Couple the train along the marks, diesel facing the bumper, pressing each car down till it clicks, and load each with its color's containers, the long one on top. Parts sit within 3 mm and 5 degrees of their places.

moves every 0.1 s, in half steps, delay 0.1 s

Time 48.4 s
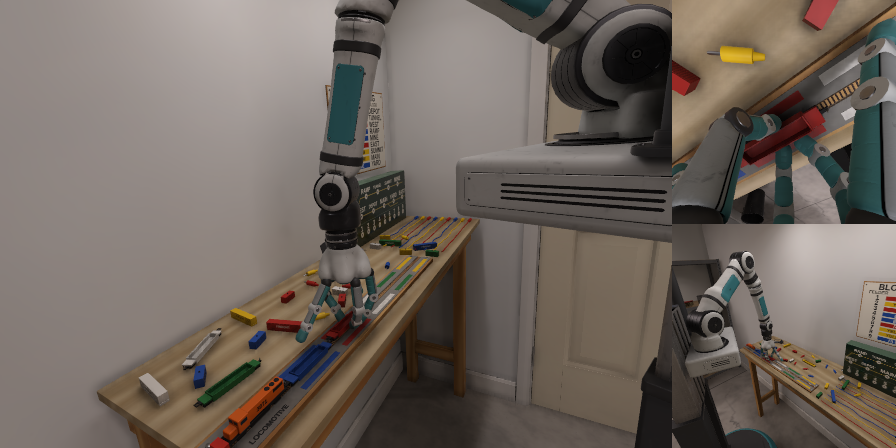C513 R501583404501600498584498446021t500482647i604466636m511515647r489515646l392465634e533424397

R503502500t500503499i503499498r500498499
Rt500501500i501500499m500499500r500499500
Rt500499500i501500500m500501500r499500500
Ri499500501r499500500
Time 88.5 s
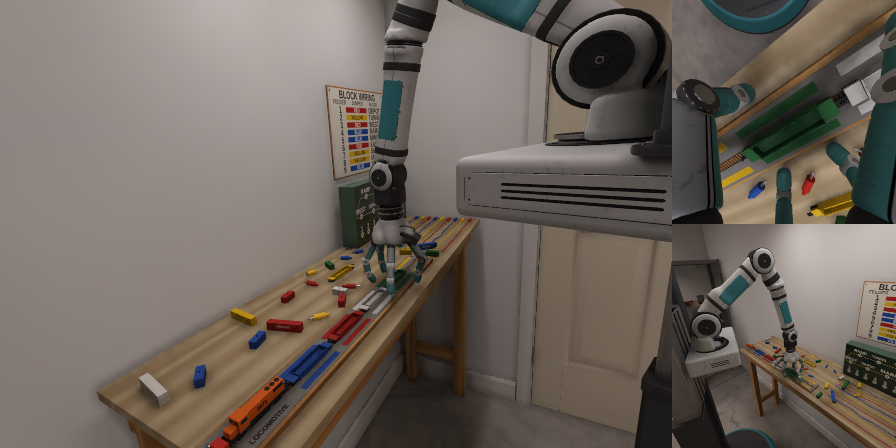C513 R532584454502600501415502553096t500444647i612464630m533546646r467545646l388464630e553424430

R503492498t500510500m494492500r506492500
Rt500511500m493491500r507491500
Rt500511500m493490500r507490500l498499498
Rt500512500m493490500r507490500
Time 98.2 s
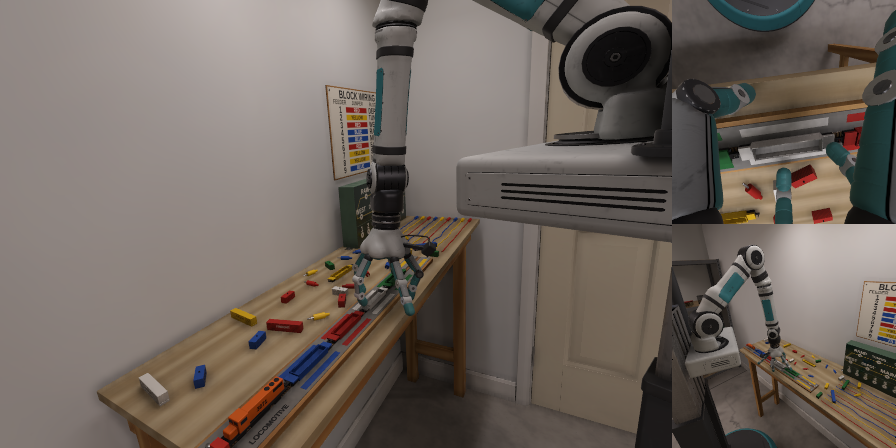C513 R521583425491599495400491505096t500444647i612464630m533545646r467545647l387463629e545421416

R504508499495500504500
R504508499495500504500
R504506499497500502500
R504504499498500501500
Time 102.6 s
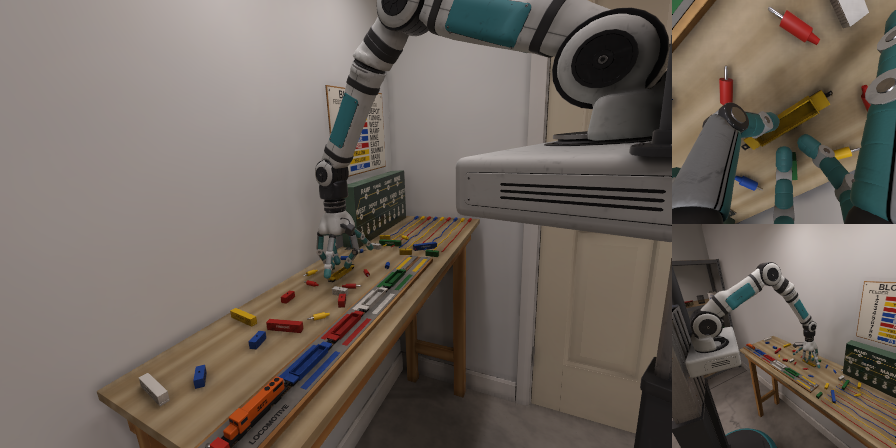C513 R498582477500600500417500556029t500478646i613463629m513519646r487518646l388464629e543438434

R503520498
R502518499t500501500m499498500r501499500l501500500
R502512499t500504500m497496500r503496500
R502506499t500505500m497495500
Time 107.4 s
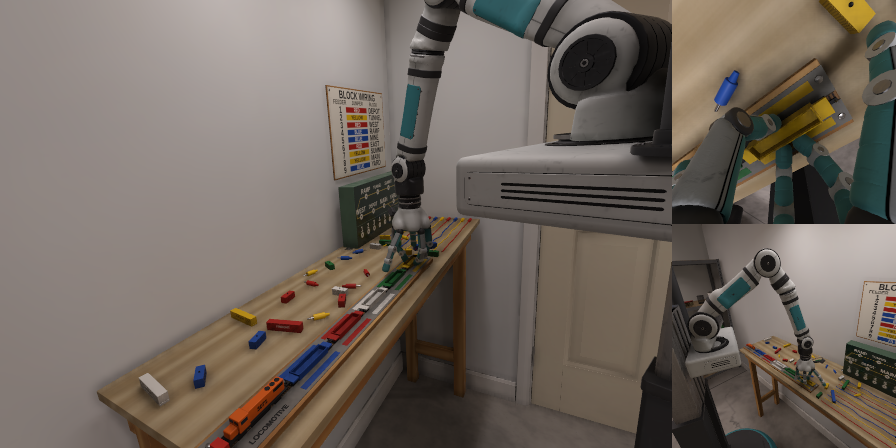C513 R549584479501600501584500446020t500481647i603466637m510514647r489515647l397466637e567427442

Rm501501500
Rt500499500r499501500
Rt500499500m501501500
Rt500497500m502503500r497503500
Rt500494500i503499498m505506500r496505500l497499498
Rt500491500i506498495m506508500r494508500l494498495
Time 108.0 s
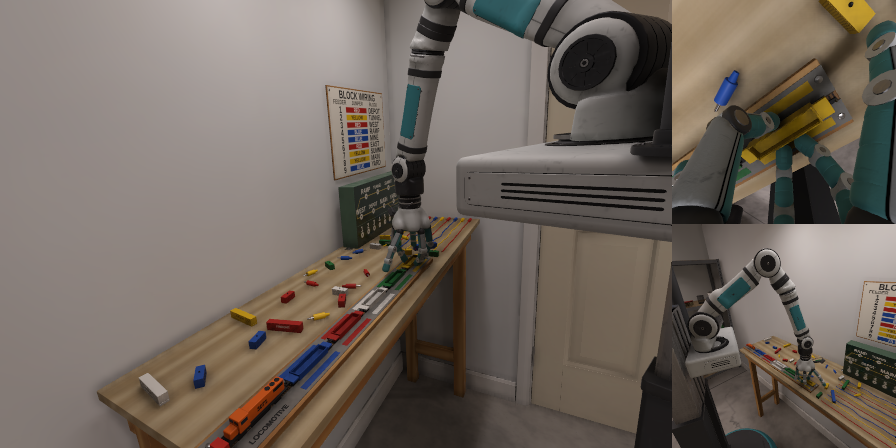C513 R549583479501600501584500446026t500478647i603466637m512517647r488517647l397466637e567427442

Rt500490500i507498494m507509500r494509500l493498494
Rt500489500i506498495m507509500r493509500l494498495
Rt500489500m507510500r493510500l496499496
Rt500489500i503499498m507510500r493510500
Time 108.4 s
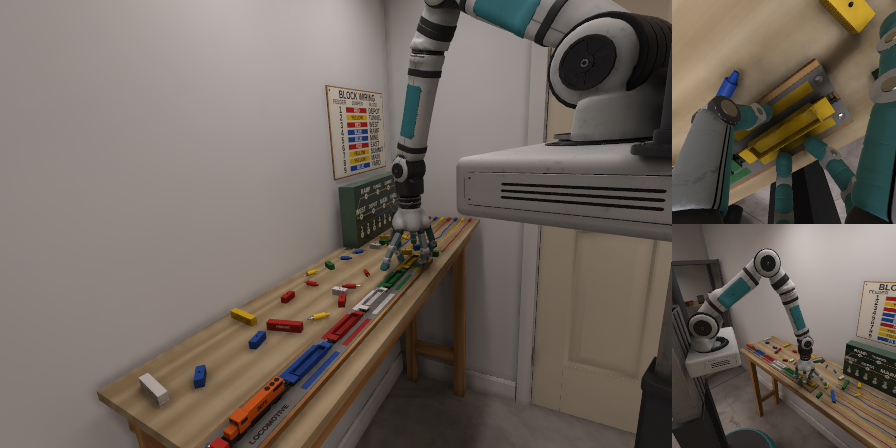C513 R549583479501600501584500446051t500466647i611464631m519527647r481527647l389464631e567427442

Rt500489500m507510500r493510500l499500499
Rt500488500m507510500r493510500
Rt500488500m507510500r493510500l498499498
Rt500490500m507509500r493509500l496499496
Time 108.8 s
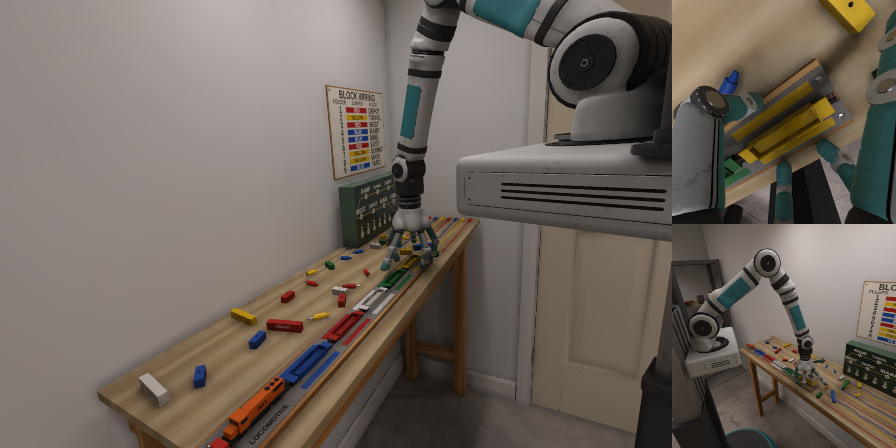C513 R549583479501600501584500446079t500452647i613463629m527538647r473538647l390464632e567427442

hold
hold
hold
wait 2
R502484499
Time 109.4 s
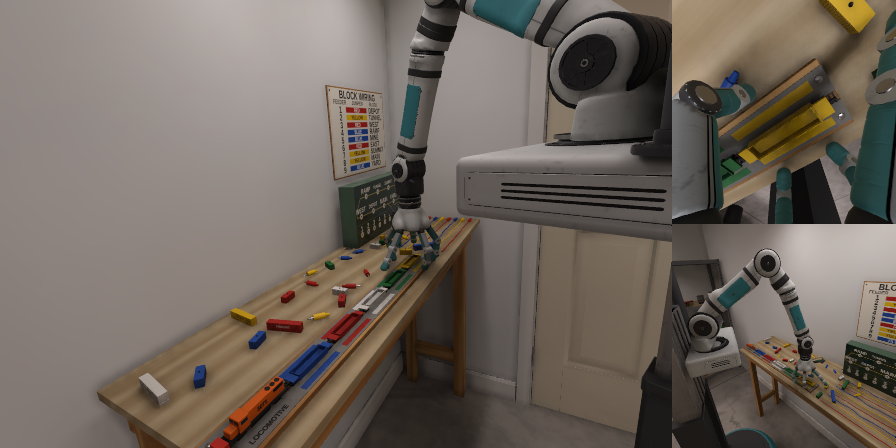C513 R549583479501600501584500446096t500444647i613463629m533545647r467545647l389464631e567427442

R500470497500492500500
R497474490500460500500
R495486479498428501500
R494494475497408502500
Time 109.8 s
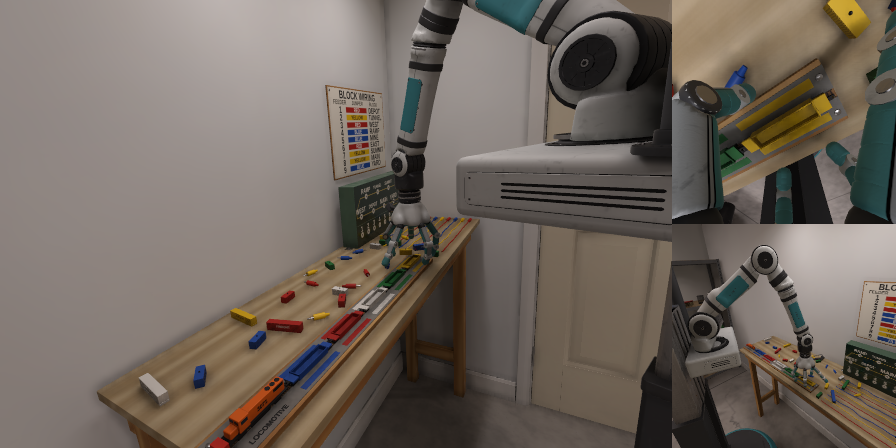C513 R548579477501600502593500463096t500444647i613463629m533545647r467545647l389464631e567423439

R492496476497402502500
R491498474500400503500
R492498471500400503500
R493498473500400503500
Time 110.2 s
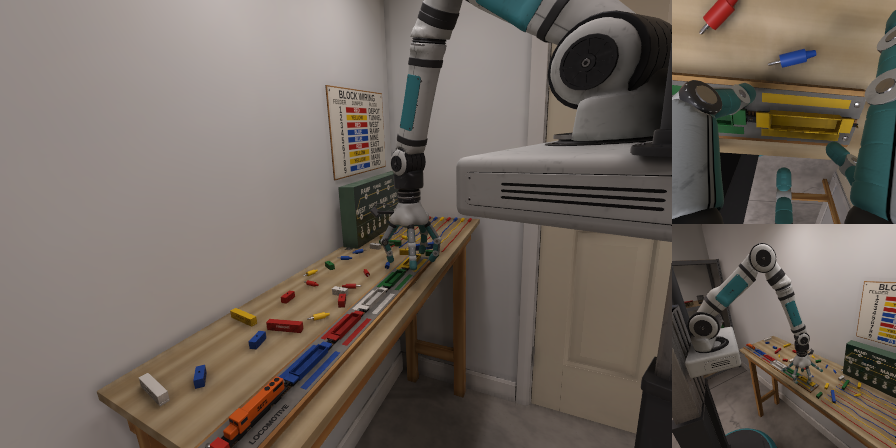C513 R546579472499600500594501533096t500444647i613463629m533545647r467545647l389464631e566422437

R493498473500400503500
R491498474501402504500
R491498474501402504500
R493498473501402504500
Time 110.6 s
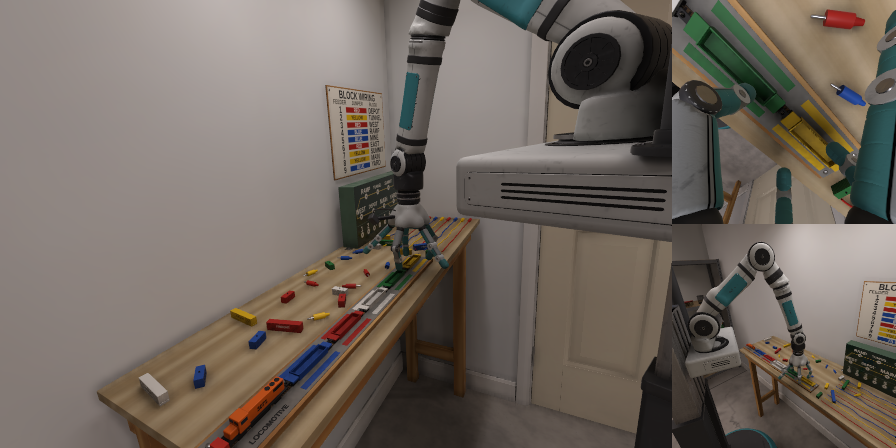C513 R544579467497600499556502583096t500444647i613463629m533545647r467545647l389464631e565421436

R493498473502404506500
R491500474504404505500
R493500473504404505500
R492500476504406505500
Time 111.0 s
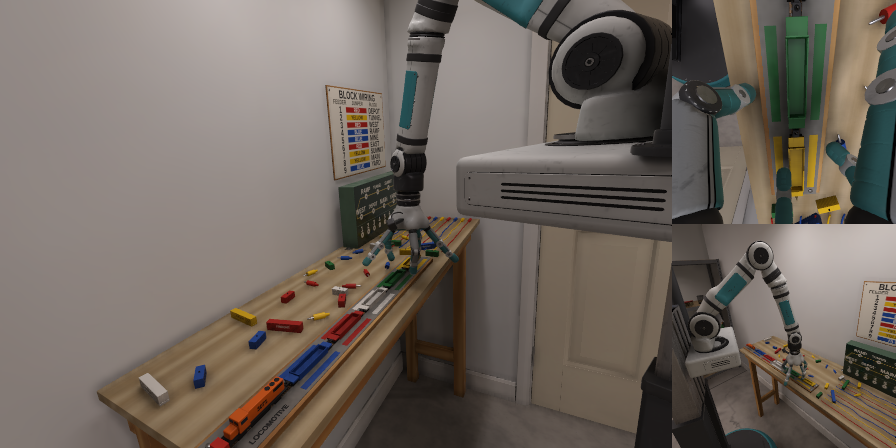C513 R542579461495600498488501599096t500444647i613463629m533545647r467545647l389464631e564420434

R492500476504406505500
R494500475504408505500
R494500475505408506500
R494500477505410506500
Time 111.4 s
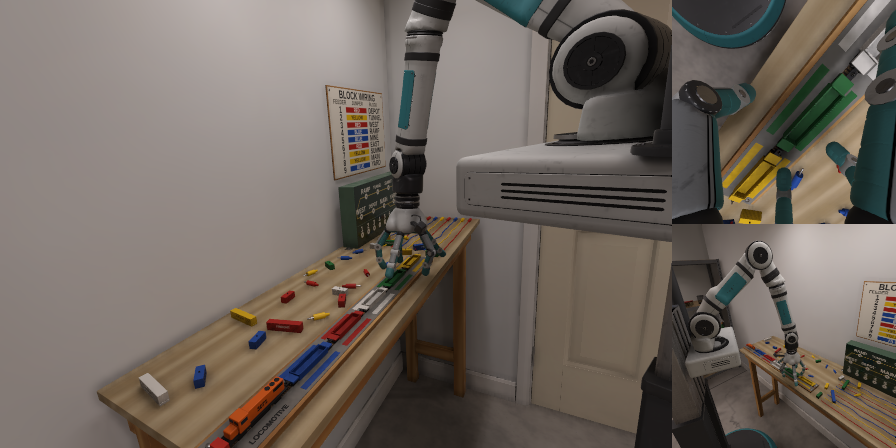C513 R540579455493600497422497563096t500444647i613463629m533545647r467545647l389464631e562419432

R495502479505416506500
R494504482505430506500
R498508487502454503500
R500510493503476500500
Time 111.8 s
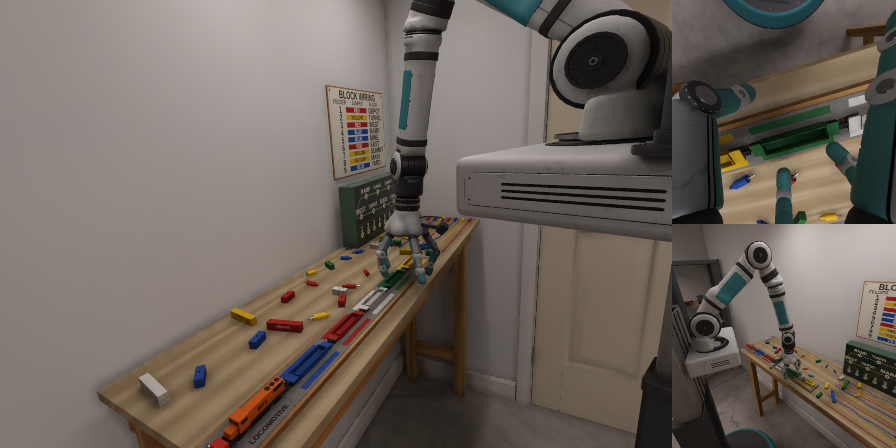C513 R538580451491600496401492512096t500444647i613463629m533545647r467545647l389464631e561420431

R502506499501490502500
hold
R503498500500500500500
hold
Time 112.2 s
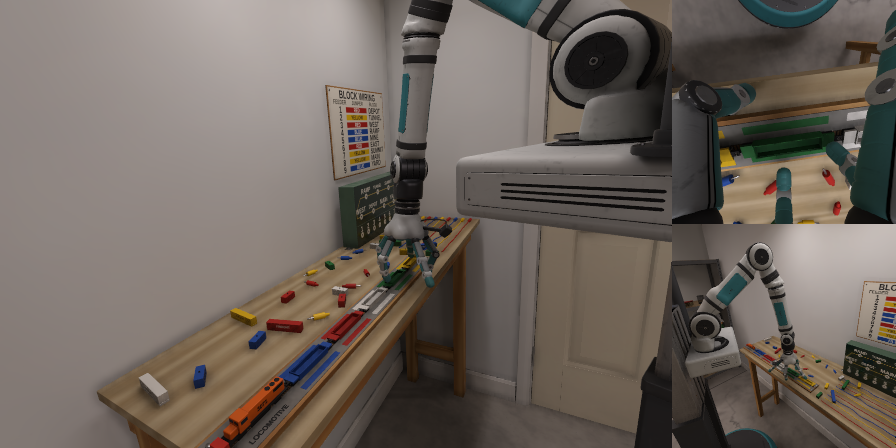C513 R538581451491600496400491505096t500444647i613463629m533545647r467545647l389464631e560421432

hold
hold
R502504499498500501500
R500510500
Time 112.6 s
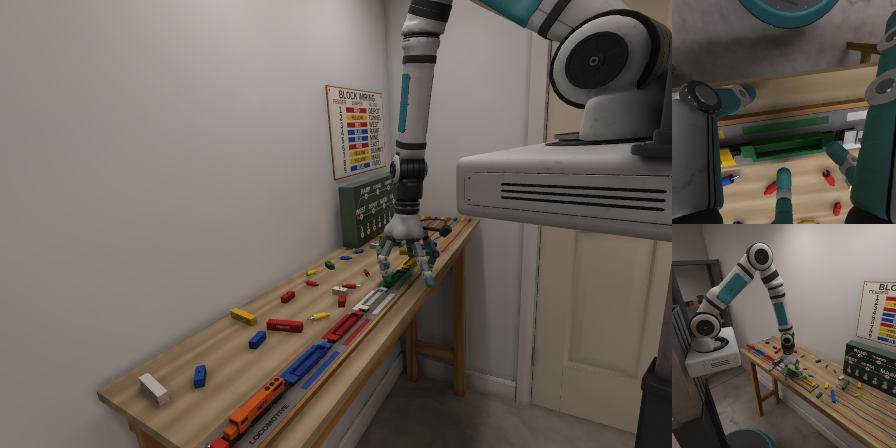C513 R538581451492600496400492505096t500444647i613463629m533545647r467545647l389464631e560421432

R500512500497500502500
R502510499497500502500
R504508499495500504500
R503506500495502504500t500500499
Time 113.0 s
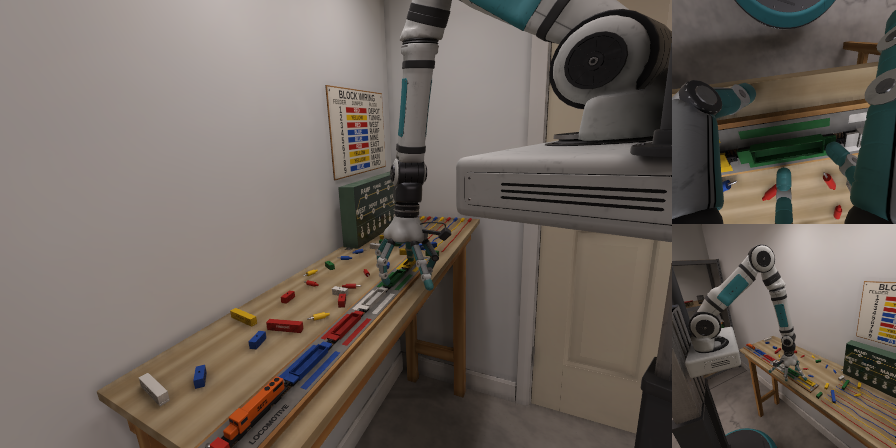C513 R537584451490599493401490505096t500444647i613463629m533545647r467545647l389464631e560423434

R503504500497502502500
R503504498498500501500l498499498
R503506498497500502500
R504510499l498498498
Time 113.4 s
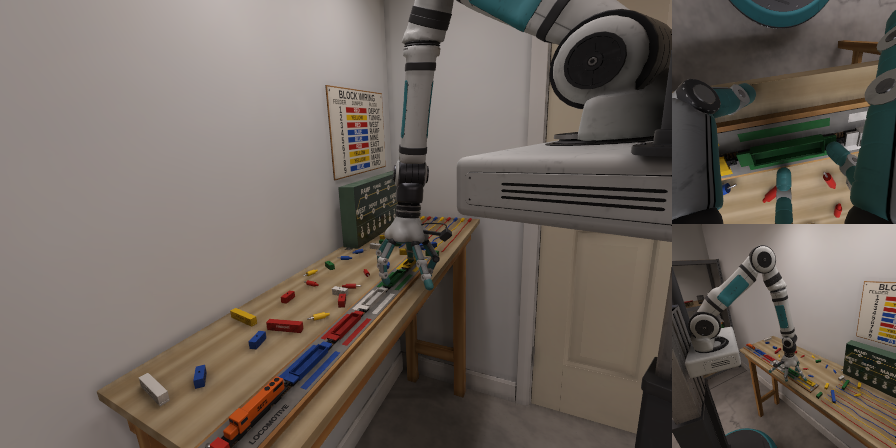C513 R538584451488599491401488506096t500444646i613463629m533545647r467545647l388464630e560423435

R503512500494500502500l496498496
R503516500494500502500l498498498
R504518502494500502500l498498498
R506518501
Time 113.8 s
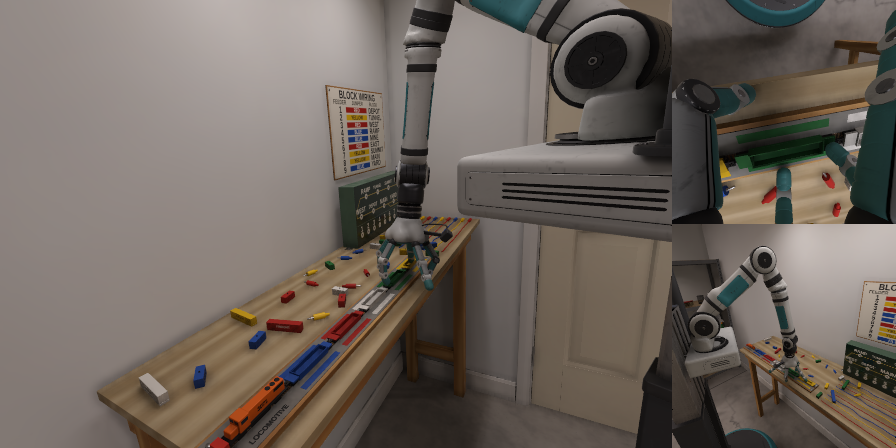C513 R537584451486598490401487506096t500444646i613463629m532545646r467545647l385463627e561424436

Rm501501501l501499500
R503518500l501499500
hold
Rl501500500
